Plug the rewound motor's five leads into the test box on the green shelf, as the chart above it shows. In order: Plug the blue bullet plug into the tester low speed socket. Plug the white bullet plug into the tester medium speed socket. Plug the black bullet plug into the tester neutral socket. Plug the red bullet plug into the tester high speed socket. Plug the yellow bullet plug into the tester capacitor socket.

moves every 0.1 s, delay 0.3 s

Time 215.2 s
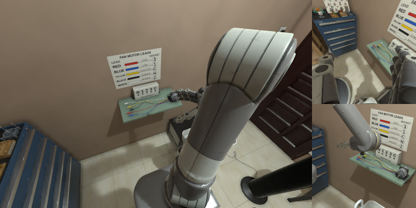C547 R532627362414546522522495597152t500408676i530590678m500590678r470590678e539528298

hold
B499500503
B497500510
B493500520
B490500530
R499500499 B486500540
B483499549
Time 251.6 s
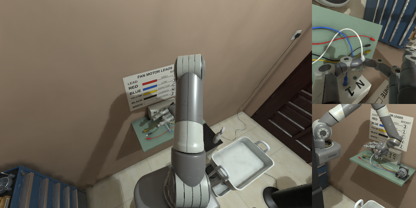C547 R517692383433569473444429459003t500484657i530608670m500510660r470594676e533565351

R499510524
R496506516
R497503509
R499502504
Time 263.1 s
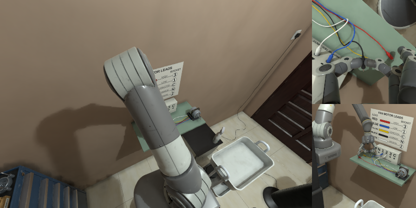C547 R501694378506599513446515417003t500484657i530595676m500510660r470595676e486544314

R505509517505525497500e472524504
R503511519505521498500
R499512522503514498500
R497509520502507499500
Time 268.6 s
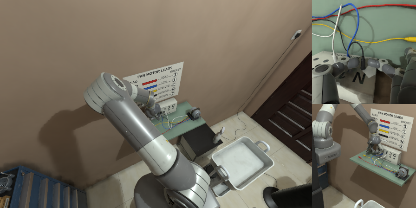C547 R501700399521596517411526463018t500478657i530611667m500519660r470611668e464565320

R498482492
R496474485500499500500
R493470472498491501500e513468470
R492471463496483501500e524460467
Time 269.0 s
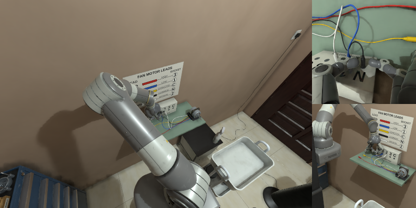C547 R501698398520596517411526463022t500476657i530623658m500522660r470624658e464563318

R492481462495476502500e530464475
R492492466494471503500
R492500470493469503500
R493505473492468502500
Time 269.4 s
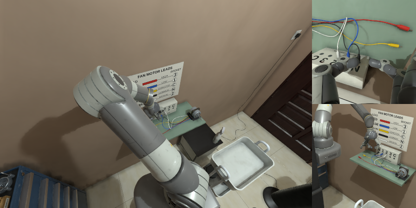C547 R498686387517597518416523451023t500476657i530625657m500522660r470624658e470550306

R493509476493469503500
R492512478493469503500
R492515479493469503500
R492519481493469504500
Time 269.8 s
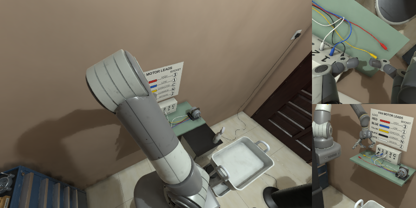C547 R494685373506599513447514416023t500476657i530625657m500522660r470624658e483540302

R493524485493470504500
R494527489494474503500
R496523493496483502500
R498514497498493501500
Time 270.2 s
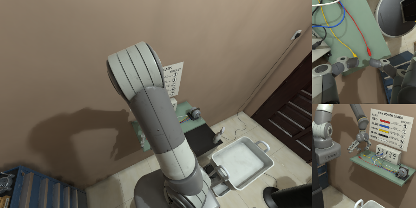C547 R491692364497600504492503400023t500476657i530625657m500522660r470624658e491539309

R500506498499498501500
hold
hold
hold
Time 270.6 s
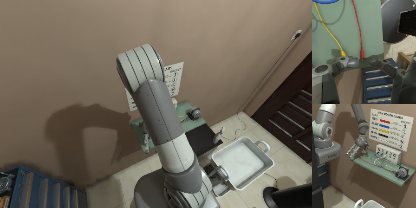C547 R489701360495600496519497402023t500476657i530625657m500522660r470624658e491544319

R499505501500499500500t500500501m500499500
R498512502
R497519503501498500500
R496522502501498500500e500513519
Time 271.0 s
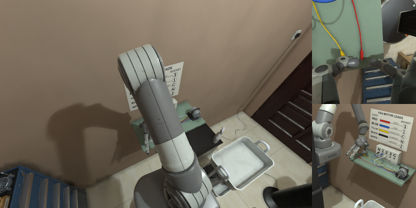C547 R489702360494600496520497402023t500476657i530625657m500522660r470624658e492544319

R498519501
R500514500t500505500m500496500
R500509500m500495500
R500506500t500505500m500495500
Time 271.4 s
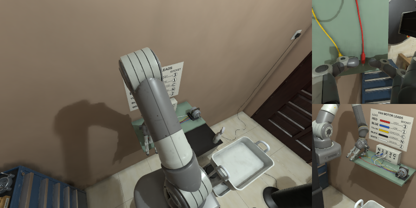C547 R488709361495600496522497403022t500476658i530625657m500521660r470624658e491549326

Rt500504500m500495500
Rt500503500m500495500
R500502499t500503500m500495500
Rt500503500m500495500
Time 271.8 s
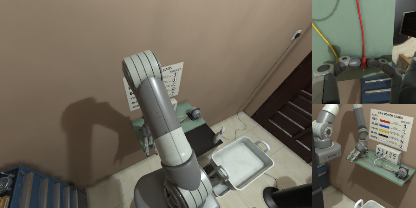C547 R487714361495600496522498403014t500480658i530625657m500517660r470624658e491552330

Rt500499500m500499500
Rt500504497i500498502m500491495r500499501
Rt500510494i500495505m500483489r500495504
Rt500514492i500491508m500478485r500491507
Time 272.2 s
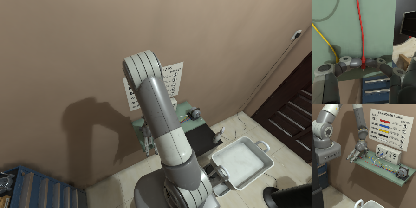C547 R487714361494600497522498403007t500482657i530625657m500513660r470624658e491552330

Rt500513493i500491507m500480487r500491507
Rt500511495i500492506m500482490r500492506
Ri500492505m500483490r500492505
Ri500492505r500492505
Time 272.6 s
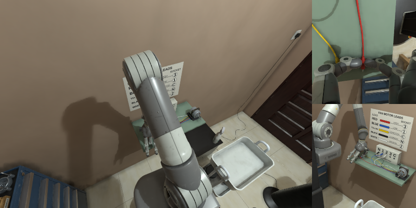C547 R487714361494600496522498403004t500483656i530620661m500511658r470619662e491552330

Ri500493505r500492505
Ri500492504r500492505
hold
R501499500i500498501r500495502
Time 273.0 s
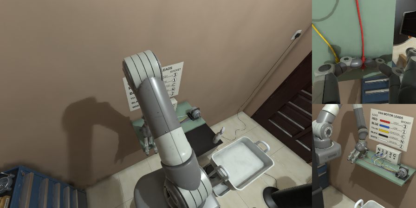C547 R487714361494600496522498403004t500484656i530610668m500511659r470609669e491552330

R502496500i500497501
R503492500
R504488501
R507483502
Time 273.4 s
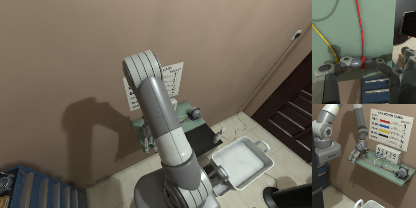C547 R488714361495600496522498403004t500484656i530602673m500511659r470601673e491552330

R511478504499501500500
R517473508495507502500
R524470513490514505500
R529474516486518506500
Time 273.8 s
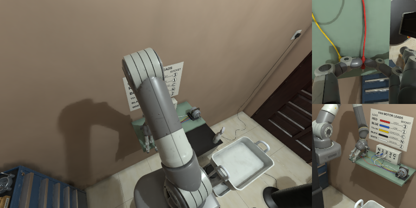C547 R490709361494600496522498403004t500484657i530599674m500511659r470600673e492549326

R530480518485520506500
R529486519485520507500
R528490519485520507500
R528494520484521507500
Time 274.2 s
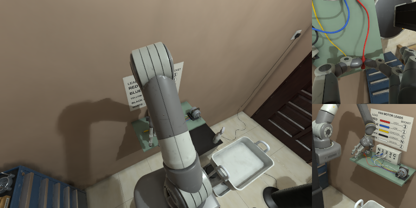C547 R499697366487598486505486401004t500484657i530599674m500511659r470600673e499545325

R527497521484521507500
R525500521485521508500
R525502521486521508500
R525504522485521507500
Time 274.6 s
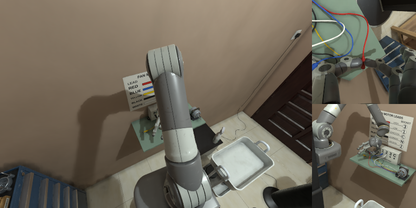C547 R511691374471591471477464410004t500484657i530599674m500511659r470600673e509551337

R523506524485521507500
R522508526485521508500
R522510527486521508500t500512494m500481489
R520512529486521507500
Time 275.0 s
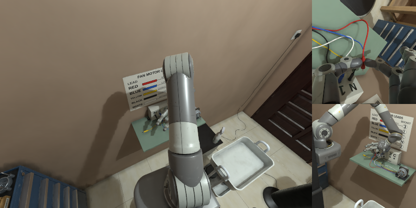C547 R521691383451579464457442431004t500484657i530599674m500511659r470600673e523563350

R516513532487520507500
R510513531491514505500
R504511527496507503500
R499507519499503501500
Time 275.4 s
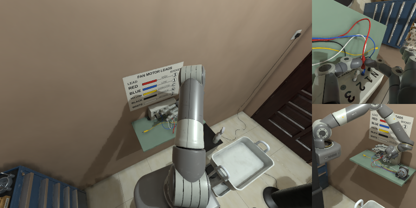C547 R530695395433565465446425462003t500484657i530599674m500511659r470600673e540580359

R497504510
R499502504
hold
hold
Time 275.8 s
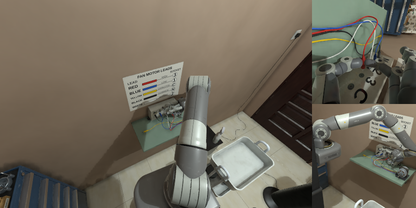C547 R532699406425559469446419476003t500484657i530599674m500511660r470600673e549593362

R499499500500501500500
hold
R500500500
hold
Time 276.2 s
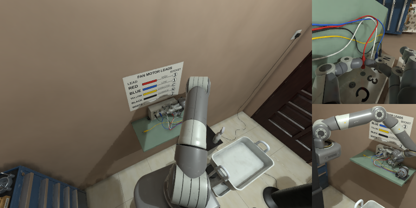C547 R532700408425559469446419476003t500484657i530599674m500511660r470600673e549594362

R499501503502501501500
R498501505503501502500
R497501506502501501500
R497500506
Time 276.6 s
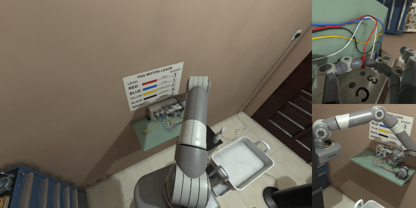C547 R532700408425559470446419476003t500484657i530599674m500511660r470600673e549594362

R497500505
R497500505
R497500505
R498499505
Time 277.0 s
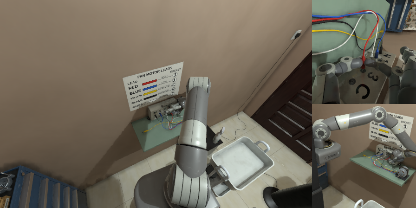C547 R531700410424559473447419475003t500484657i530599674m500511660r470600673e550595362

R498500505
R498500504
R498500504m500480487r500499501
R498500505t500513493i500500501m500478486
